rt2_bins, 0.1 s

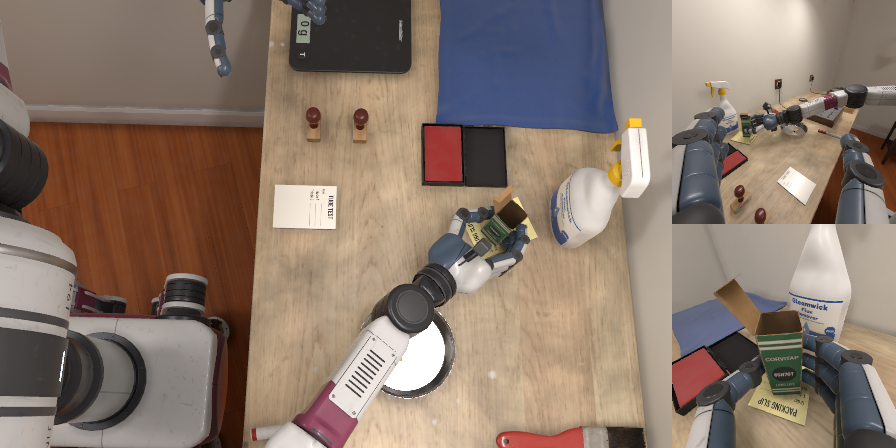R 771 242 945, 69 65 -31, 68 -73 -2, 32, tips 0 -25 145, 23 24 147, 0 24 147, -23 25 147. L 421 431 1170, 61 -79 -7, -79 -61 -2, 126, tips 0 76 145, 23 -74 147, 0 -74 147, -23 -74 147. Camera 520 -32 1885, -1 28 -96, 100 3 0

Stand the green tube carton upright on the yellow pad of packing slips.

0 128 128 125 128 128 128 221 128 128 128 128 128 128 128 128 128 128 128 128 128 128 128 128 128 128 0 128 128 128 128 128 128 128 128 128 128 128 128
